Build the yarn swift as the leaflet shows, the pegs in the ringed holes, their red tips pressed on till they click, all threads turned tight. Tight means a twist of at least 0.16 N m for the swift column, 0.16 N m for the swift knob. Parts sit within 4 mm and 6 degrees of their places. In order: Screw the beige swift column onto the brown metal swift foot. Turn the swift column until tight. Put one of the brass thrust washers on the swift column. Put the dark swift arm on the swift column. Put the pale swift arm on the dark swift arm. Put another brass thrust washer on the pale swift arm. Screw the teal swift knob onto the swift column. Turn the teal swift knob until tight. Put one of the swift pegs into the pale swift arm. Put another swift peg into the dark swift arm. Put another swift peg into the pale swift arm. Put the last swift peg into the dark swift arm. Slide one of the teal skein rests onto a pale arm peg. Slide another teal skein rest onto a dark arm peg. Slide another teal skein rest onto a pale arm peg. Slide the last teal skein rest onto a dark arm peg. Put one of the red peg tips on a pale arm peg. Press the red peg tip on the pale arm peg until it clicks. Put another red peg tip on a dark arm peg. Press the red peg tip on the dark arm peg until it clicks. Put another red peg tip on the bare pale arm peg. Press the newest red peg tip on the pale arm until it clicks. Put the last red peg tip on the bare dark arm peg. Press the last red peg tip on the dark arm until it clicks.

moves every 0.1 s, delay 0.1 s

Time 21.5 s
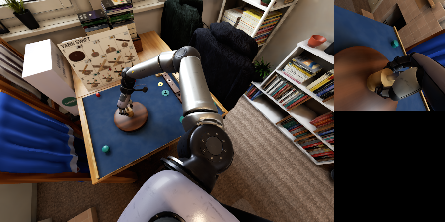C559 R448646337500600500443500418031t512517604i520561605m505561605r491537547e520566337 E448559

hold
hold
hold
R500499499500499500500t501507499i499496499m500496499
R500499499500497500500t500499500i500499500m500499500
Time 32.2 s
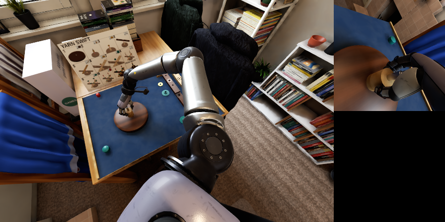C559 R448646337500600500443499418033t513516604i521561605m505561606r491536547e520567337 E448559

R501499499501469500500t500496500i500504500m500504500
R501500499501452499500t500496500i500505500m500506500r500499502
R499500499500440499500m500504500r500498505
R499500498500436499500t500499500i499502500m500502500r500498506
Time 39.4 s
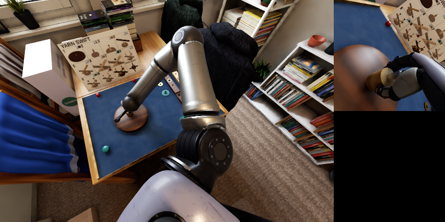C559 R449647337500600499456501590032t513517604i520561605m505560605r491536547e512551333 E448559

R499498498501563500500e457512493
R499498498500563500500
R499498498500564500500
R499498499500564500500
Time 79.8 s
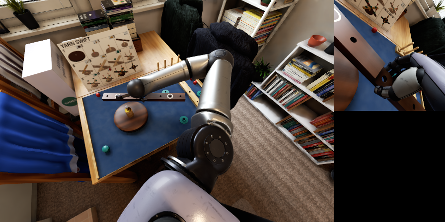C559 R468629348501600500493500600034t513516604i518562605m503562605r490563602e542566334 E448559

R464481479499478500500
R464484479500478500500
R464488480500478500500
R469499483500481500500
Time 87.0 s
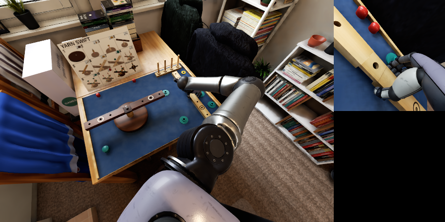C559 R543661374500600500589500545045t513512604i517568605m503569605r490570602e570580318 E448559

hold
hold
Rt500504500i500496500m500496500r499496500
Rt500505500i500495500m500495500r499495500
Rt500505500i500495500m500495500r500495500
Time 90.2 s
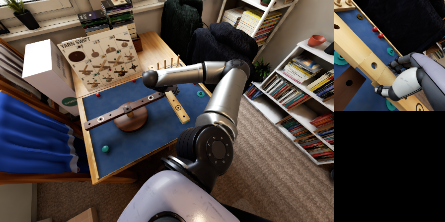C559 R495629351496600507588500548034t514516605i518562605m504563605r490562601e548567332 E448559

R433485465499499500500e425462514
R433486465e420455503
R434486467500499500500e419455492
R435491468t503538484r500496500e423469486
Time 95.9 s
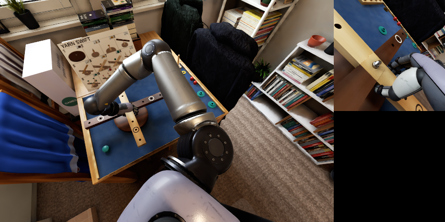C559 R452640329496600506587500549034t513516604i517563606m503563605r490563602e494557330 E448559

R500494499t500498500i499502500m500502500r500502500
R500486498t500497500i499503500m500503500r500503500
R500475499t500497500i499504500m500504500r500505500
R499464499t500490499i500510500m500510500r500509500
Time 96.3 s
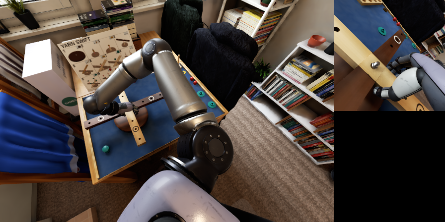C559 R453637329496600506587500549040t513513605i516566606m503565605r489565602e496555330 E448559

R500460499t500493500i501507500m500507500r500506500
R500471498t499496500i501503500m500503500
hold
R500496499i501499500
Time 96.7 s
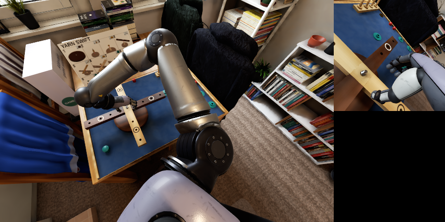C559 R452625329496600506587501549054t513506605i517573606m503572605r489572602e498549329 E448559

Rt500501500
hold
B500499501
B496495509
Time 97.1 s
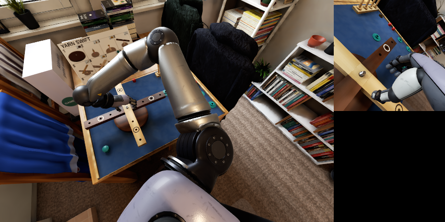C559 R452624329496600506587500549053t513507605i518572606m503572605r489572602e499549329 E448559

B490486523
B483476538
B478468551
B474462561
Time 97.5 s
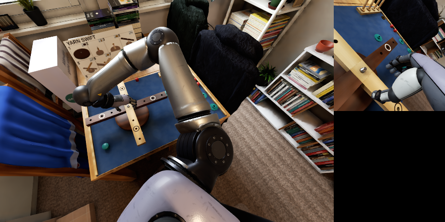C559 R453625329496600506587500549053t513507605i518572606m503572605r489572602e500549330 E448559

B472458567
B472457569
B473459566
B475464559
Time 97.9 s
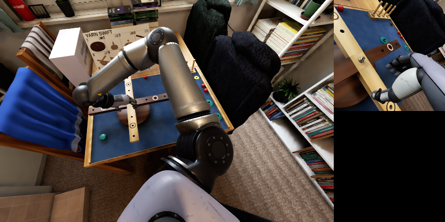C559 R452624329496600506587501549053t513507605i518572606m503572605r489572602e498549330 E448559

B480471548
B486479534
B492489519
hold
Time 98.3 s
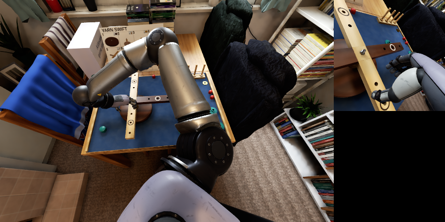C559 R452624329496600506587501549053t513507605i518572606m503572605r489572602e497549329 E448559

hold
hold
hold
hold
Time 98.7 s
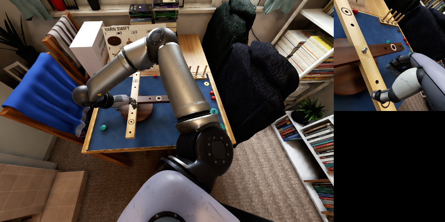C559 R452625329496600506587500549053t513507605i518572606m503572605r489572602e499549329 E448559

hold
hold
hold
Rt500498500i499502500m500496499r500499500
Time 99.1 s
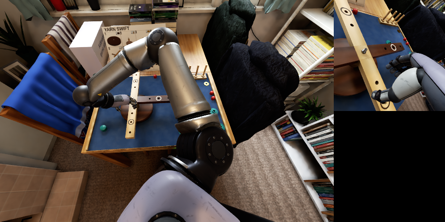C559 R452625329496600506587501549053t513507605i518572606m503572605r489572602e499549329 E448559

Rt500493500i498508500m500482491r500487496
Rt500487500i496514499m501471476r501468481
Rt500485499i496514498m502471464r502465465
Ri497510498m502482470r502476463
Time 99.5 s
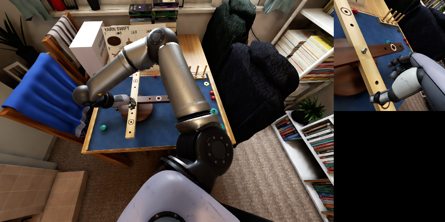C559 R452625329496600506587501549057t512495605i514585605m504543583r490542585e499549329 E448559

Rr502491474
Rt500498499m500498494
Rm500500495r500499494
R502499500t500507501i500496502r500500496
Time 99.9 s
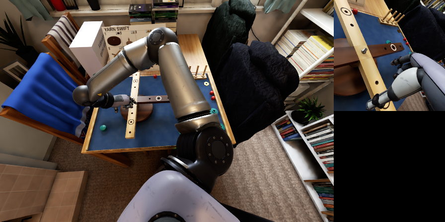C559 R452625329496600506587500549061t513490603i513589604m505537564r492533558e499549329 E448559

R511495506t500511498i499489499
R523492514t500514493i500489497r500501498
R538495523499499500500t500514487i500486488
R550503530t500510489i500489488
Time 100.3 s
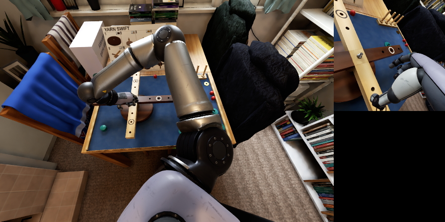C559 R460623334496600505587501549039t513505598i513575601m505537563r492534556e507548332 E448559

R557509534499499499500t500507493i500490491
R560511536499499498500t500502497i500497496
R561512536499499498500t500502499i500498499
R561512536499499499500t500503499i500498499
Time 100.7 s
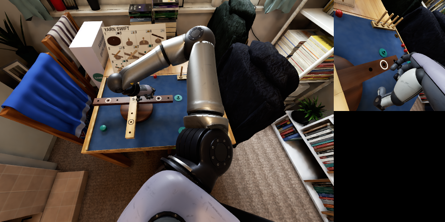C559 R481627347497600503586501550028t513511591i513567591m505537563r492534555e530552334 E448559

R562513536499499499500t501507499i501495499m500500498r500500499e569533491
R562513537499499499500t500502500i500498500m500500499r500499500e567542485
R561513538499499498500i500500501m500499500r500500501
R561513537t500498500m500500501r500500501
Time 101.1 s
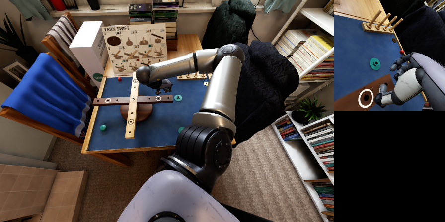C559 R503631361497600501586502552023t513515591i513564591m505537562r492533555e554566329 E448559

R561513537500499498500i500501500e545557470
R562513537500499498500e535550469
R564513538500498498500
R563512538500497498500
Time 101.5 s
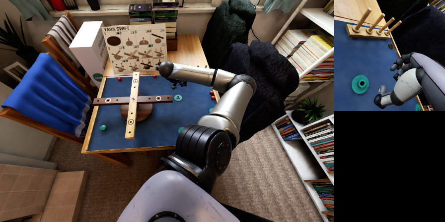C559 R525636375498600500585502553024t513514590i513565591m505537562r492534556e568585319 E448559

R563512538500496498500
R563512538500494498500
R563512539500491498500
R562511538500488498500
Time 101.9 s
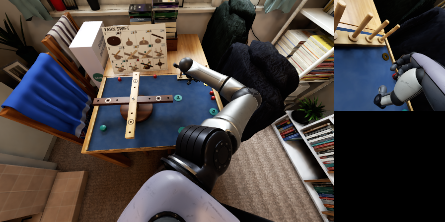C559 R548642389500600498580501559025t513514590i513565591m505537562r492534556e572590313 E448559

R558510536500481498500
R551509532500474499500
R541512525501470499500
R530516519501469499500e502507494
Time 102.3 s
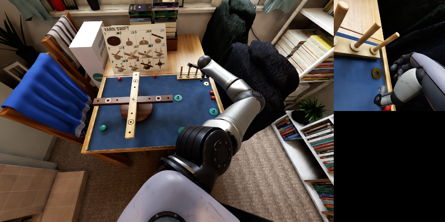C559 R567646400502600497560502580025t513514590i513565591m505537562r492534556e574590310 E448559

R519524513501475499500e498508498
R511529508501483499500e495506503
R506522504e496502504
R502509502501497500500
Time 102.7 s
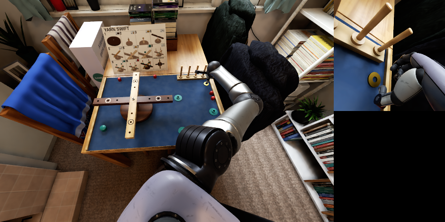C559 R572657404503600498539501592025t513514590i513565591m505537562r492534556e573592310 E448559

hold
hold
hold
hold
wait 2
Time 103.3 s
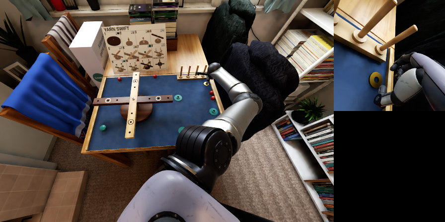C559 R573656404503600498539500592025t513514590i513565591m505537562r492534556e573592310 E448559

R498500500
hold
hold
R499499499
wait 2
R499509499
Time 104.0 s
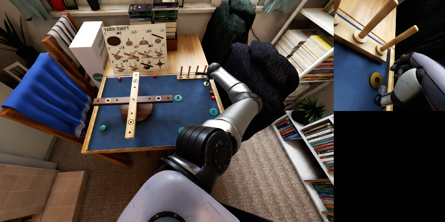C559 R572657404503600498539500592025t513514590i513565591m505537562r492534556e573592311 E448559

R499519500
R499522500501500500500
R500519500
R500511499
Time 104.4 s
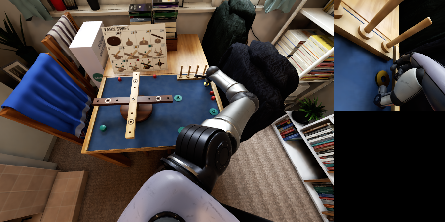C559 R572664404503600499539500592025t513514590i513565591m505537562r492534556e571594312 E448559

hold
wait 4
R500500498
hold
hold
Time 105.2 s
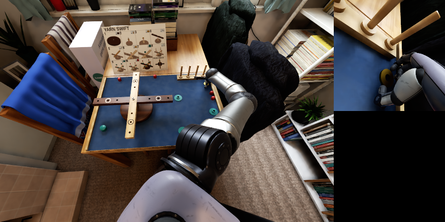C559 R572665404503600499539500592025t513514590i513565591m505537562r492534556e571594313 E448559

hold
Rt500504500i500496500
R499499499i500495500
hold
R499499499t501502500i501495500
Ri501495500
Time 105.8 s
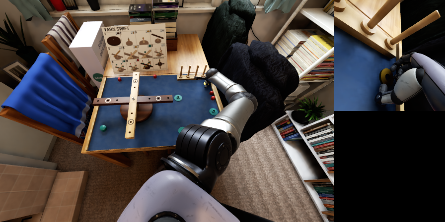C559 R572665404503600499539500592019t513517590i514561591m505537562r492534556e571594312 E448559

Rt500502500
Rt499500500i500499500
Rt500502499i500498499m500500498r500500498
Rt500504499i500497499m500500497
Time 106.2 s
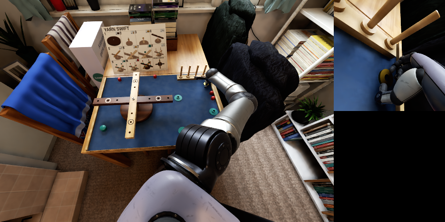C559 R572665404503600499539500592018t514518590i514558591m505537562r492534556e571594312 E448559

Rr500500497
Rt501505499i501495499m500500497
Rr500500498
Rm500500497r500500498
Rr500500498
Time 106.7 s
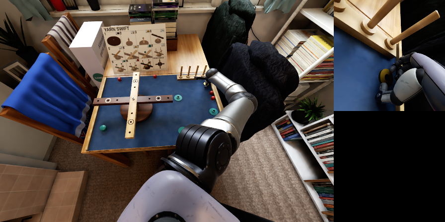C559 R572665404503600499539500592016t514519591i514558592m505537557r492534552e571594313 E448559

R498499499500499500500
R489493495500497500500m500500498r500500498
R478485490500494500500
R461479482500490500500e514499483
R448477476500486500500i501494498m500500498r500501498e514501482
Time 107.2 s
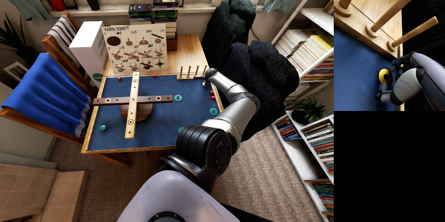C559 R565661401503600499532500595016t515519591i514558592m505537555r492534550e574593309 E448559

R439476472500484500500e512501483
R435476470500483500500e509499488
R432476470500482500500e505498494
R431476469499481500500t499504498m500501499r500501499e502495500
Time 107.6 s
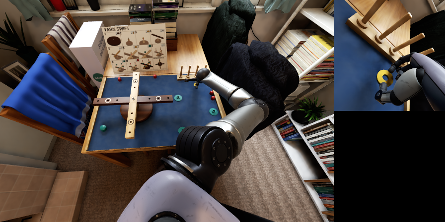C559 R546654392503600500515499599016t515519591i515558592m505537553r492535548e578593304 E448559

R431476469499481500500e498495505
R431476469499481500500e495492511
R431477470499482500500e493491515
R432477470499482500500
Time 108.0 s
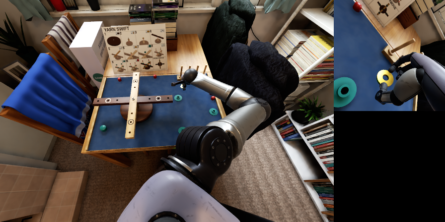C559 R521645381504600501491499600016t514519591i515558592m505538553r492536547e577591307 E448559

R432476470500482500500
R432476469500481501500
R432477469499481501500
R433477470499481500500
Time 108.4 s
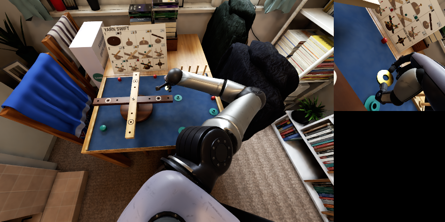C559 R497637370503600502469499595016t514519591i515558592m505538553r492536547e570584317 E448559

R433476470500482500500
R433477469500482500500
R433482469500482500500
R436489471499483500500
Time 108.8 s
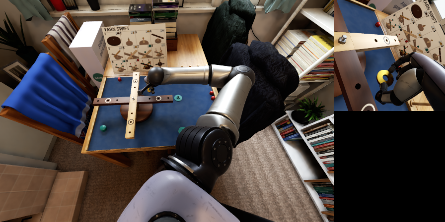C559 R473629359503600502448500585016t514519591i515558592m505538553r492536547e555569329 E448559

R450505477499486501500
R466517484500491501500
R483517491500495501500
R494509496
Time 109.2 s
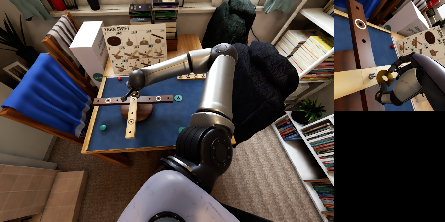C559 R456632351503600502435500576016t514519591i515558592m505538553r492536547e541561334 E448559

hold
R500500499
hold
hold
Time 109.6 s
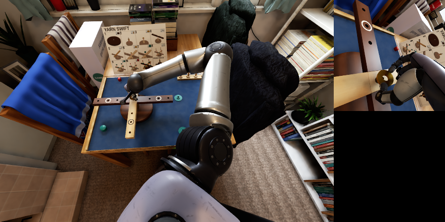C559 R455632351502600502434500575016t514519591i515558592m505538553r492536547e540561334 E448559

R500499500498500502500
R501498500496500505500
R501498500495500507500
R501499500495500507500
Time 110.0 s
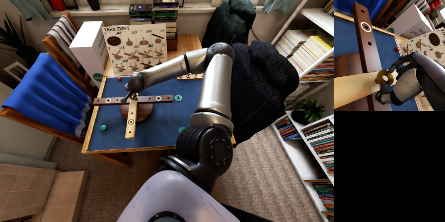C559 R455632351498600498434500575016t514519591i515558592m505538553r492536547e543562334 E448559

R500499499495500507500
R500499500495500507500
R500499500495500507500
R501499500495500507500
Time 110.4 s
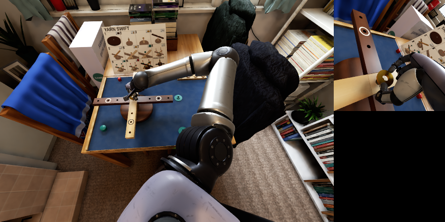C559 R455632351488599491434499575016t514519591i515558592m505538553r492536547e547565332 E448559

R501499500495500507500
R500499500495500507500
R500499500495500506500
R500499500495500506500
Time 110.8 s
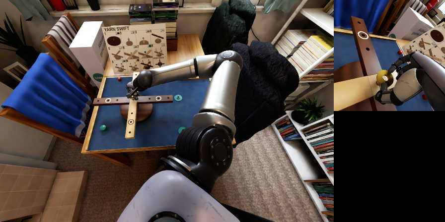C559 R455632351480597485434498575016t514519591i515558592m505538553r492536547e550567331 E448559

R500499499495500507500
R500500499495500507500
R501501499495500506500
R501502500496500505500
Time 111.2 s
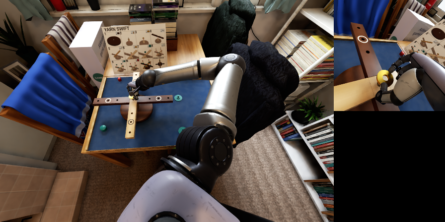C559 R455632351473594479434498576016t514519591i515558592m505538553r492536547e553569330 E448559

hold
hold
hold
R499500498
R499502498
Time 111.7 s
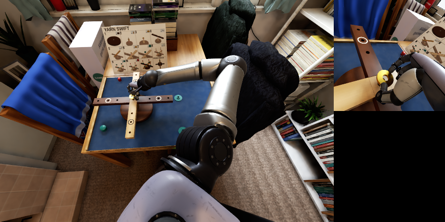C559 R455632351470593477435497576016t514519591i515558592m505538553r492536547e554570330 E448559

R499506498t501504499
R499510499
R500512499
R500512499
